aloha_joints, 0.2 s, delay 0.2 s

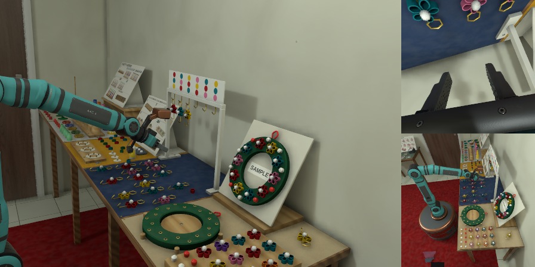R joints -14 -4 118 -9 9 18, 753 161 127, 82 17 -55, -13 99 11, 56. Base. Camera 91 -1139 601, 54 80 -26, 84 -54 6
[-0.236, -0.067, 2.067, -0.165, 0.157, 0.306, 0.51, 0.000, 0.000, 0.000]

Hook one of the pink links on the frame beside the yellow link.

[-0.345, 0.016, 2.021, -0.432, 0.426, 0.616, 0.51, 0.000, 0.000, 0.000]
